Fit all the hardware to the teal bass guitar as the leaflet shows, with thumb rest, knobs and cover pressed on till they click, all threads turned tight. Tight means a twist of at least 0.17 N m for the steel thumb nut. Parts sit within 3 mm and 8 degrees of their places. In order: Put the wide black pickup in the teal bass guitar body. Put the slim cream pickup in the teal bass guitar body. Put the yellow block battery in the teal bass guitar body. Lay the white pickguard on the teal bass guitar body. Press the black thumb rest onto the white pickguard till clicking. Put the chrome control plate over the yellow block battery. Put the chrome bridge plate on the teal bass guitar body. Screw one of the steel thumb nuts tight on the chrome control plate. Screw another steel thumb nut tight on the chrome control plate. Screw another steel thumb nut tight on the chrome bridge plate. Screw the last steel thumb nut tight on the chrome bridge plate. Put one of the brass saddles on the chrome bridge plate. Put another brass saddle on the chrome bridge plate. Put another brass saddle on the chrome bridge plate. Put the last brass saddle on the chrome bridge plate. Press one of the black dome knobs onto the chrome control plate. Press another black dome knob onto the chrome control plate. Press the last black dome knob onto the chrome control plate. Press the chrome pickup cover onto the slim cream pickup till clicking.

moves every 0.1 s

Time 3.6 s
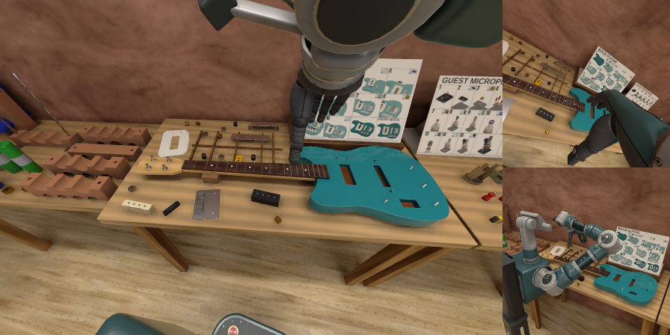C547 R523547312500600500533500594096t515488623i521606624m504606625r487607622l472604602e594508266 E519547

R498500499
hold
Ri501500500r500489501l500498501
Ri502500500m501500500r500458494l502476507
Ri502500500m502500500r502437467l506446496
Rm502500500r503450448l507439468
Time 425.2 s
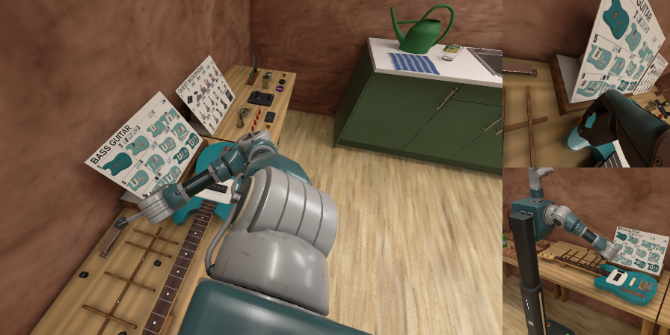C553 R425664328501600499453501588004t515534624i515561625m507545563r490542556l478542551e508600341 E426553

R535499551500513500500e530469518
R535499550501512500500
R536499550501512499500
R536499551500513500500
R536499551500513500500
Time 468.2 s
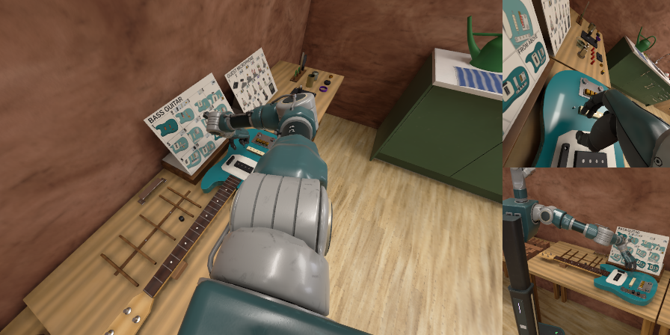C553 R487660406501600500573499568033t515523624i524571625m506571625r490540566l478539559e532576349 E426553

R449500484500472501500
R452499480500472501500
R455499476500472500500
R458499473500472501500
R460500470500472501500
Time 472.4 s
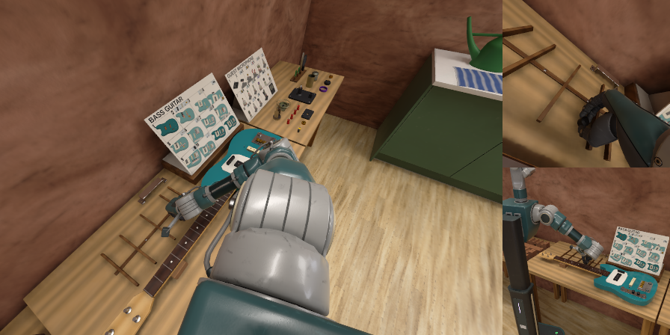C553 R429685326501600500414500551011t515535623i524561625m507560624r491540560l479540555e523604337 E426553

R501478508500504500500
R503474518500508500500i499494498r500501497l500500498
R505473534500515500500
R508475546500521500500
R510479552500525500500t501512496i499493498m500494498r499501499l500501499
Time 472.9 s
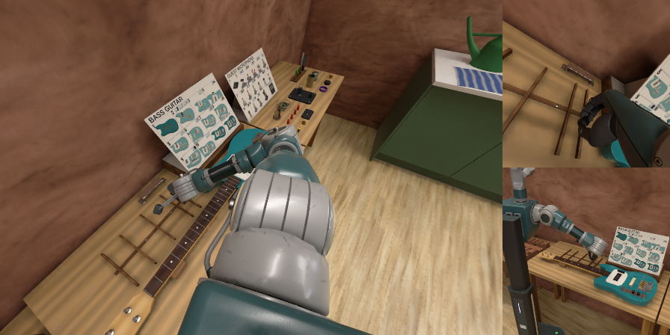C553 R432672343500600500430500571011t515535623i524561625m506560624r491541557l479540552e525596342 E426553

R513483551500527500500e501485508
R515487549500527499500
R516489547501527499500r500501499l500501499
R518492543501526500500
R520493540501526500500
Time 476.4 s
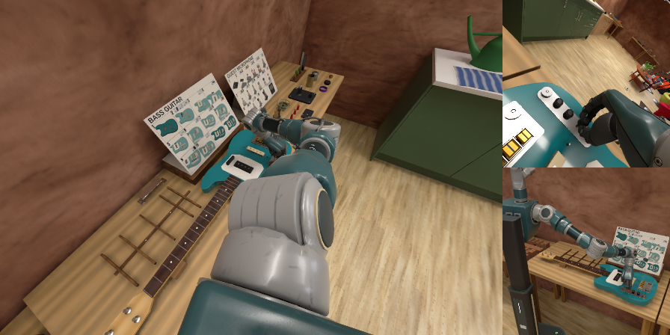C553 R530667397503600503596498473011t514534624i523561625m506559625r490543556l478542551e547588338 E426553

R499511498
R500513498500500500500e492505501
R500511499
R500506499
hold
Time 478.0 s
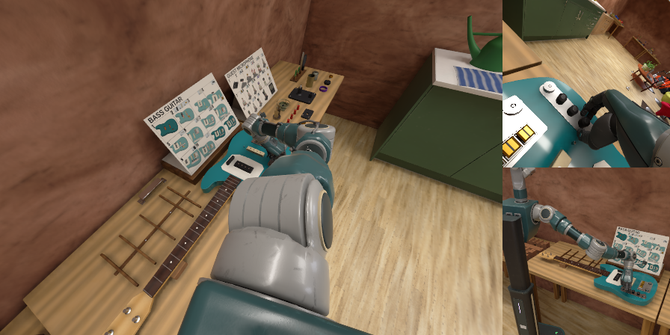C553 R530672397503600503596498473023t514528624i523566625m506566625r490541558l478541552e545590338 E426553

R500498498l501499506
R502493499498500502500r500500504
R503488499497500503500t501503500i500498500m500497500r500500503l501499504
R502485500498500502500t501505500i500496500m500495500
R499486499i500496500m500495500l500500501
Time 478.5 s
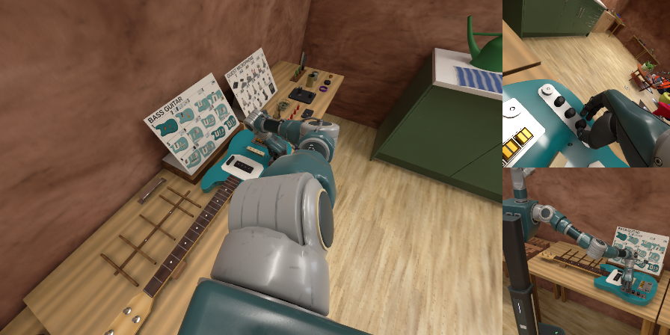C553 R531668397500600500596500473019t515530624i523565625m506564626r490540566l479539559e546588338 E426553

R498491499t501500500i501500500m500499500
Rt501510498i500496499m500495498r500500499l500500499
Rt500501500i500498500m501499500r499500500l500499500
Rt499502500i500496500m500496500l500500501
Rt499501501i500497501m500497501l500500501
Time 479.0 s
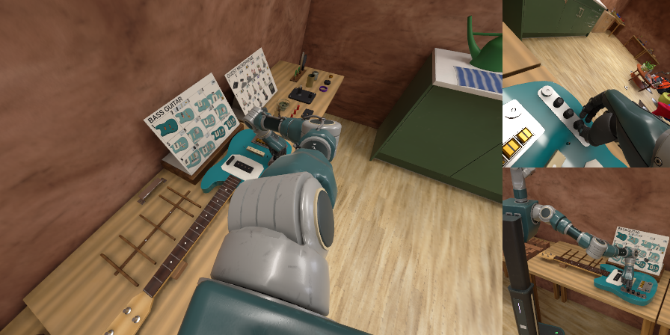C553 R530666397500600500596500473010t516535624i524560625m506560625r490540566l479539560e547587338 E426553

Ri500496500m500495500
Rt500503500i500495500m500495500r501500500
Rt500504500i500495500m500495500
Rt500504500i500495500m500495500
Rt500504500i500495500
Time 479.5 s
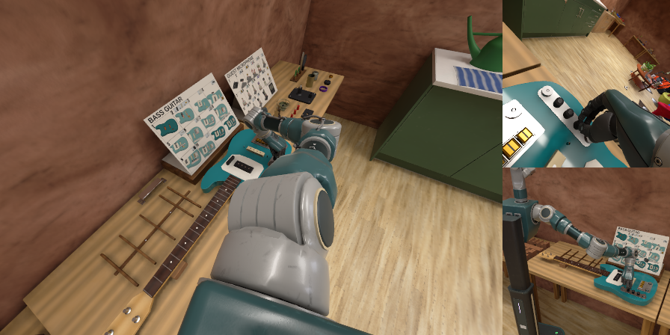C553 R530666397500600500596500473000t515540624i524554626m506552626r490540566l479539560e547587339 E426553

Rt500503499i499498499m500498499l500500499
R500501498t502517493i498491496m499492495r500500498l500501498
R500504498t504534482i495483492m498484490r500500497l501500497
R500508499t503527487i496486494m499487493l501501497
R500509499t502516493i497491497m499492496r500500497
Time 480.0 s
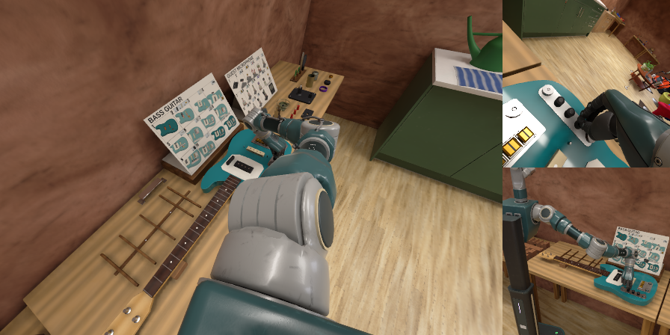C553 R530667398500600501596500473000t515546623i524550625m506548624r491540564l479539557e546588339 E426553

R501512497499500500500t501510496i498494497m500495498r499500497l500500498
R500515495t502509496i500493497m501497498l500500498
R501516495t501504499i499496498m501498500r500501498
R501516496t500503499m500499500r500501500l500501500
R502516496r500500501l500500501
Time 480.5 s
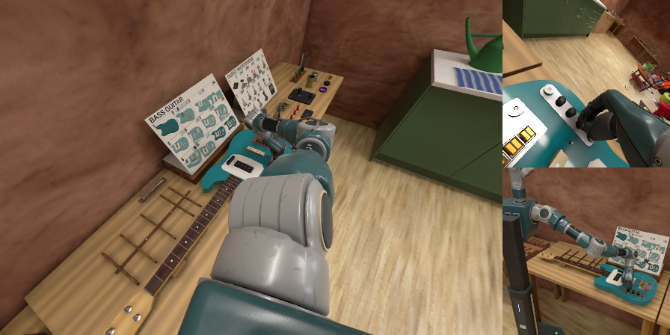C553 R530668400500600501596500474000t516544623i524552626m506548623r490541561l479540555e544589341 E426553

Rr500500502l500500502
Ri499496499m500499501
R501512496
R502505496
R502500496t500502500i499497499m500500501r500500501
R502496496t500498500i500502499m500506501r500500502l500500501
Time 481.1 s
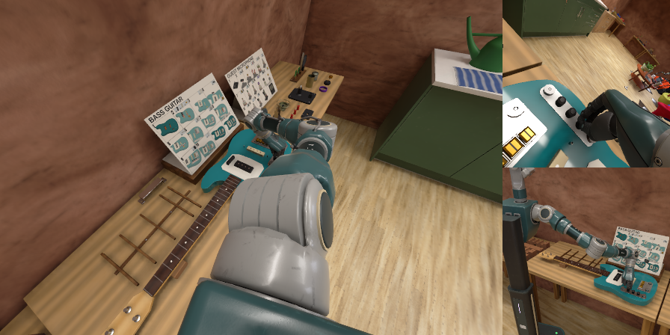C553 R531668399500600500596500473000t516543624i524551626m506546623r490541563l478540557e545588339 E426553

R502494495t499495501i500505500m501510502l500499503
Rt499487501i501513501m500515502r500500502
Rt499484501i500515500m500516501
Rr500499501
R500499499
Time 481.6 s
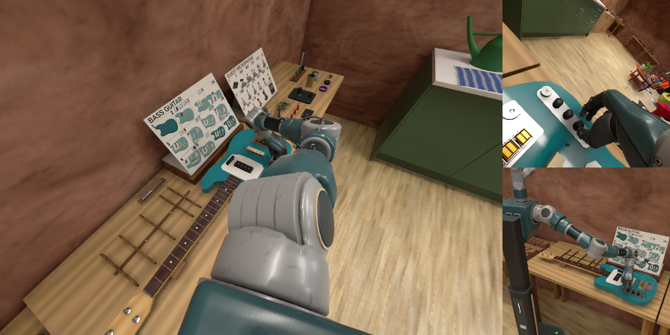C553 R531666397500600500596500473023t515528625i524566625m506566625r490541565l478539559e547587338 E426553

hold
hold
hold
R500502498
R500508498
R500511498t500506500i500495500m500495500
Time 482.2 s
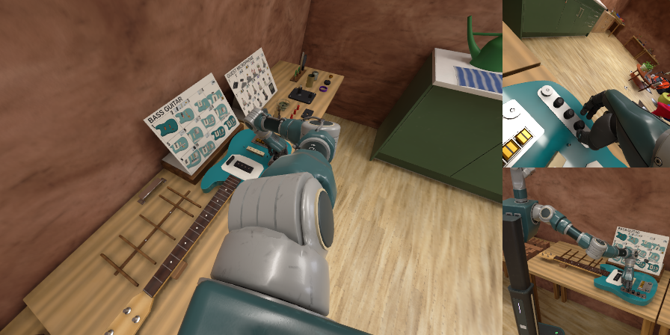C553 R531667397500600500596500473027t515526624i524568625m506568625r490540566l478539560e546588338 E426553

R500510498i500489500m500490500e492504502
R500506498t500506500m500495500
R500502499t500500499i500495500m500495500
Rt500504499i499501500m500499500
Rt501509498i499499499m500497499r500501498l501500498
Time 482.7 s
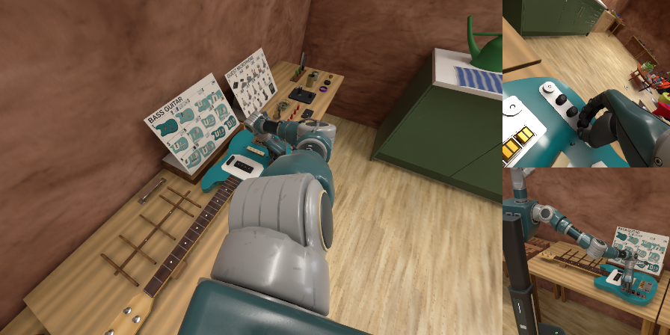C553 R531671397500600500596500473014t515530624i524559625m506560626r490540566l478539560e545589339 E426553

R500499498t501512497i499497498m500496498r500500497
R501497498r500500497l501501497
Rt501511497i499496499m500495498r500500497
Ri499495499m500494498r500500497l501500498
R501497498t501513496m500494497r500500497l500500498
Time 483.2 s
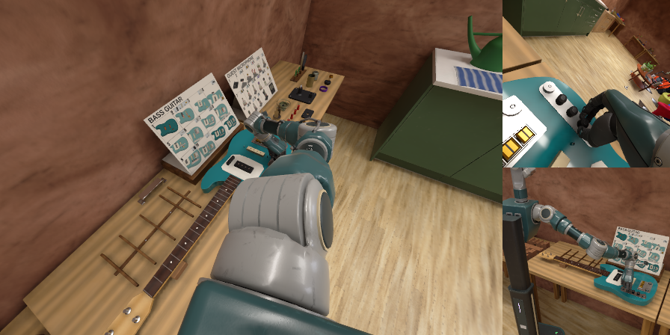C553 R531671397500600500596500473012t515532624i523558625m506560625r490540561l479540556e545589338 E426553

Rt501515495i499494498m500493497r500500497l500500498
Rt501516495l500500498
Rt501508498i500497499m500497499r500500499l500500499
R501499498t500499500i500501500m499500500r500500501l500500501
R501500498t500499500m500501500
Rt500499500i500502500m500502500
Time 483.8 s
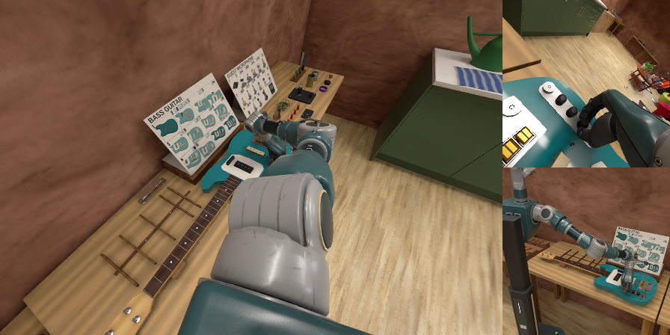C553 R531671397500600500596500473015t515530625i523559625m506560625r491540560l479540555e545589338 E426553

R500495498t500499500i500503500m500503500
R499486497500499500500t500498500i500503500m500503500
R491479491500494500500t500496499i500506500m500505500r500500501l501500501
R477476481500485500500t500491499i500511500m500510500r500500502l500500502
R466479472500478500500t500487500i500515500m500514500l500500503
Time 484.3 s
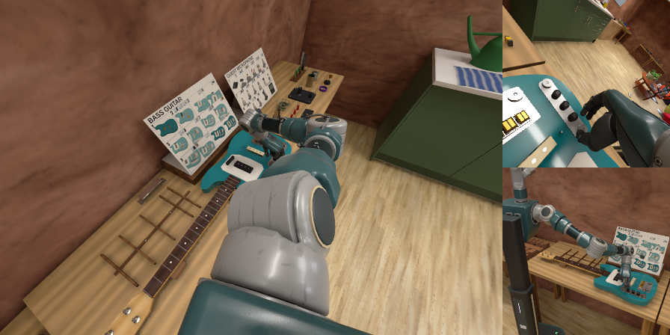C553 R524663392500600500599499488031t515523624i523569625m506569625r491540561l479540556e550585338 E426553

R459484469500475500500r500500502l500500502
R456489469500474500500r500500502l500500502e500491504
R455492471500473500500t500498500m500502500e494490508
R455495473499473500500r500500502l500500501e490490510
R455496474499473501500r499500502l500500501e484489513
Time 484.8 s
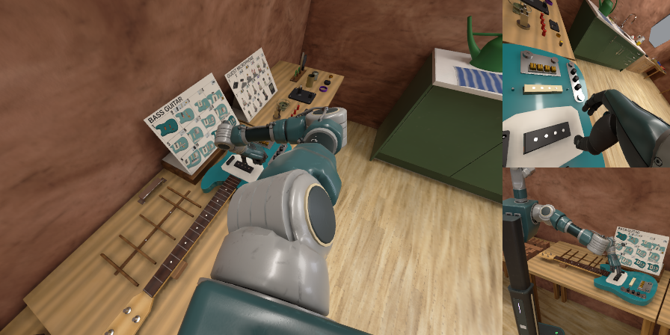C553 R501658376501600500593499537048t515515624i523578625m506578625r491540564l478540559e550580340 E426553

R454497475499473501500e480490514
R453498476499473500500r500500501
R453498478500473500500r500500501
R453499480500472501500l501499500
R453500481499472501500
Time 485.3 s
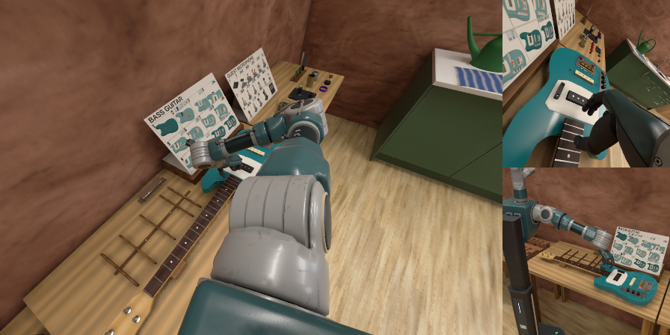C553 R477657365501600500563499578048t515515624i523578625m506578625r490540566l479539559e538578346 E426553

R453501482499473500500
R452501483500473500500
R451500485500473501500
R451499487500473501500
R452500489500473501500
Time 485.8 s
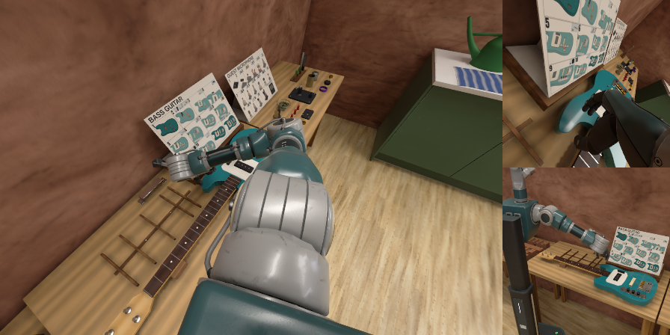C553 R451658358502600500518500598048t515515624i523578625m506578625r490540566l479539559e527591344 E426553

R452500491500473501500
R451500492500473501500
R450499493500472501500
R450499495500472501500
R451499497500473501500e477503499
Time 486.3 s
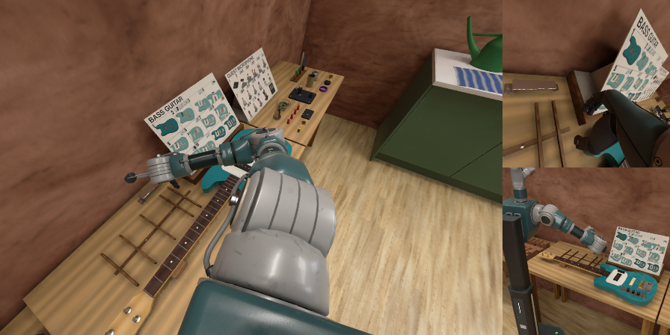C553 R424658355502600501467500595048t515515624i523578625m506578625r490540566l479539559e515598342 E426553

R450500499500473501500
R449500501499473501500
R449499502499473501500
R450499504500474502500
R451499505500474502500
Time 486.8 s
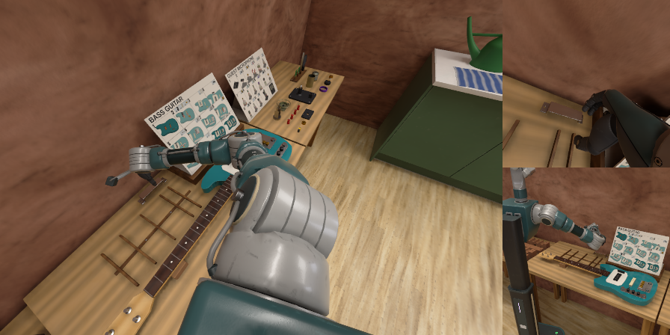C553 R397658356502600501426501567048t515515624i523578625m506578625r490540566l479539559e499599340 E426553

R459500505500478501500
R471501504500485501500
R484502503499492501500
R495501501499497501500
Rm500501500
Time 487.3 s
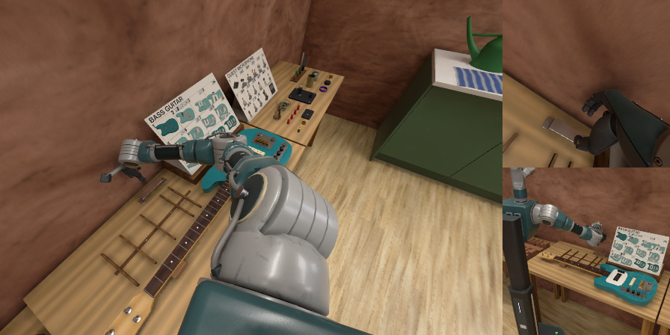C553 R386659358501600500414501551047t515515624i523578625m506577625r490540566l479539559e488599338 E426553

hold
Rm500502500
R501504499500500500500t500501500m500499500
R500513499t501506499i500498500m500497499r500500499
R500522499t501512499i500495500m500495499r500500497l500500498
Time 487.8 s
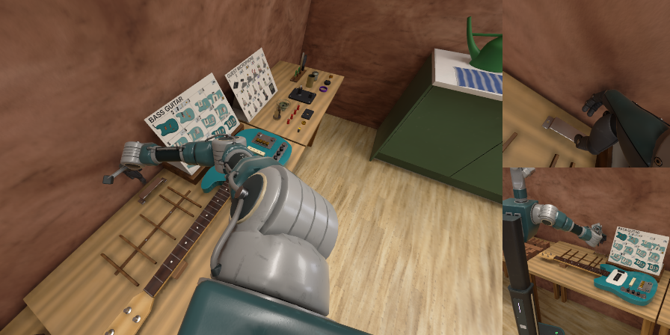C553 R385663358500600500414500551042t515518624i523577625m506574625r490540566l479539559e488600337 E426553

R501526498t501518497i500491499m500492498l501500497
R502527498t501515497i499491499m500493498r500500497
R502527498t499493501i500502500m500504501r500500502l500500502
R502526498i500505501r500500502e491506492
R501526499m500506502l500500502
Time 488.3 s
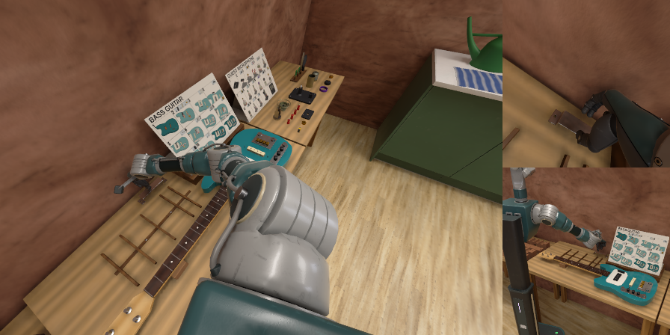C553 R386678358501600500414501551037t515522624i523574625m506574625r490540565l479539559e485604332 E426553

R501522499t500495501r500501501l500500501
R501516498
R502508499501500500500
R501503499
hold
